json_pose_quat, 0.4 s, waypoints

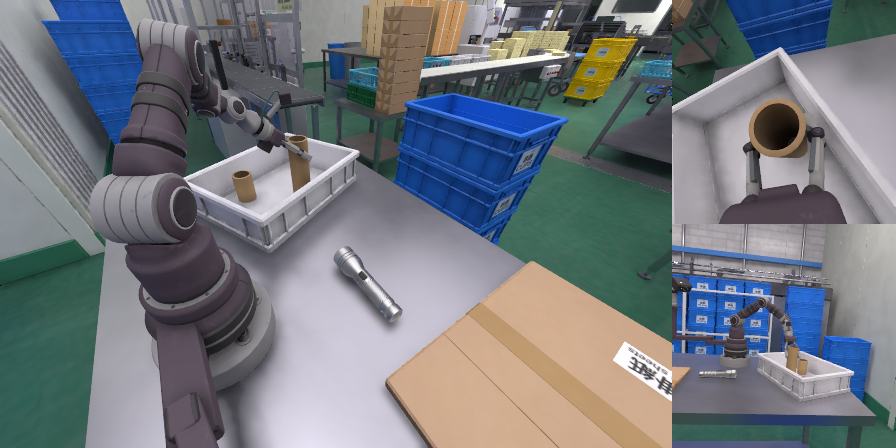R 294 278 941, 75 10 -66, 13 -99 0, 45. Camera 47 -268 1197, 42 65 -64, 84 -54 0
{"arm": {"position": [0.294, 0.278, 0.941], "rotation": [0.027, -0.908, -0.060, -0.414], "gripper": 0.045}}

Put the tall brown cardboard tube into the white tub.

{"arm": {"gripper": 0.074}}
